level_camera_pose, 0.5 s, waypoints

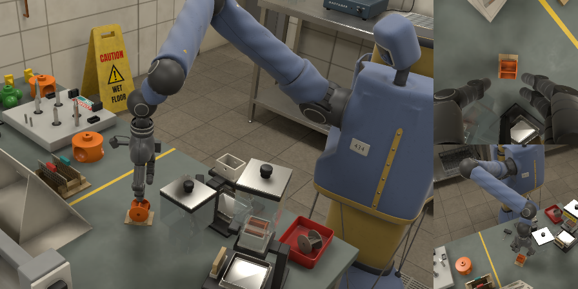R -142 849 1104, 0 100 1, 3 -1 100, 55, tips 0 -39 176, 15 38 178, -15 38 178. Base. Camera 975, 4 53 85, 100 -8 0
R465712526500600501503499600055t500500500i500500500m500500500 B500500500

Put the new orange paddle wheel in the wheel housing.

R463727528497600501502499600055
